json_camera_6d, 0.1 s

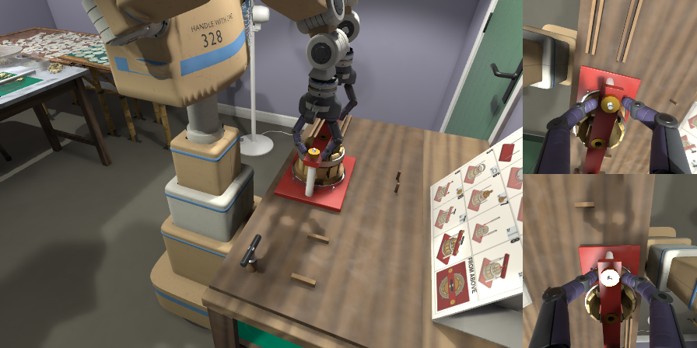R 126 -56 746, -1 79 61, -90 -28 35, 36, tips 0 -27 146, 0 26 147. L 202 -168 892, 0 79 61, 99 7 -9, 36, tips 0 27 146, 0 -26 147. Base. Camera 1394, 0 -79 -61
{"right": {"position": [0.126, -0.056, 0.746], "rotation": [-0.446, 0.545, -0.710, -0.895, -0.276, 0.350], "gripper": 0.036, "thumb": [0.000, -0.027, 0.146], "index": [0.000, 0.026, 0.147]}, "left": {"position": [0.202, -0.168, 0.892], "rotation": [0.117, -0.603, 0.789, 0.993, 0.071, -0.093], "gripper": 0.036, "thumb": [0.000, 0.027, 0.146], "index": [0.000, -0.026, 0.147]}, "base": [0.000, 0.000, 0.000]}

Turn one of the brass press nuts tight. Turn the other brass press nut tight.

{"right": {"position": [0.127, -0.056, 0.745], "rotation": [0.026, 0.613, -0.790, -1.000, 0.015, -0.021], "gripper": 0.036, "thumb": [0.000, -0.026, 0.146], "index": [0.000, 0.026, 0.146]}, "left": {"position": [0.203, -0.168, 0.893], "rotation": [-0.362, -0.567, 0.740, 0.932, -0.219, 0.287], "gripper": 0.036, "thumb": [0.000, 0.027, 0.146], "index": [0.000, -0.026, 0.147]}, "base": [0.000, 0.000, 0.000]}
